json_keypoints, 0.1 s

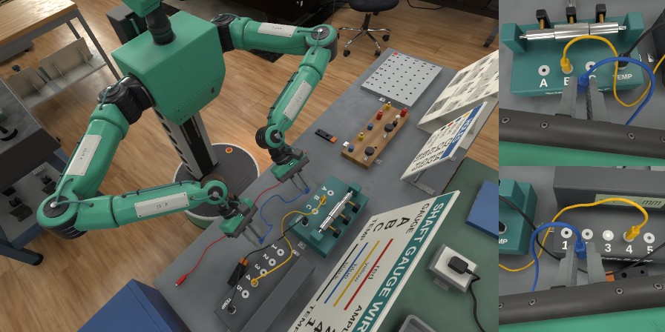R 677 -256 943, 68 1 -73, 18 -97 15, 13. L 678 -28 939, 69 -1 -72, -20 -97 -17, 13. Base. Camera 903 -407 1726, -45 34 -82, 73 67 -11
{"right": {"points": [595.2, -257.9, 1031.0, 674.2, -240.4, 940.9, 680.1, -272.5, 945.9]}, "left": {"points": [595.5, -26.5, 1025.8, 675.1, -44.0, 936.2, 681.5, -12.2, 941.8]}, "base": [0.0, 0.0, 0.000]}

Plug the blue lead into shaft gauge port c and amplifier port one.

{"right": {"points": [609.0, -241.2, 1014.6, 698.2, -229.8, 934.5, 699.9, -249.7, 936.0]}, "left": {"points": [608.7, -36.8, 1011.5, 698.4, -48.9, 932.2, 700.6, -29.1, 934.1]}, "base": [0.1, 0.0, 0.000]}
